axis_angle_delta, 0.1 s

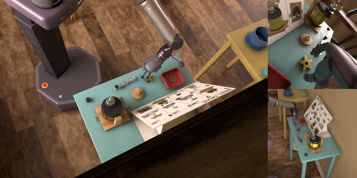R 596 101 845, 0 0 -100, -36 -93 0, 63, tips 15 8 125, 24 86 125, 6 86 126, -10 40 66, -22 39 60. Base. Camera 686 -430 1891, -10 36 -93, 83 55 12

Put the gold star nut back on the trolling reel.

position: 0.1 -0.2 -0.7; gripper: 6.3; thumb: 0.0 0.0 0.0; index: 0.0 0.0 0.0; middle: 0.0 0.0 0.0; ring: 0.0 0.0 0.0; little: 0.0 0.0 0.0
base: 0.0 0.0 0.0
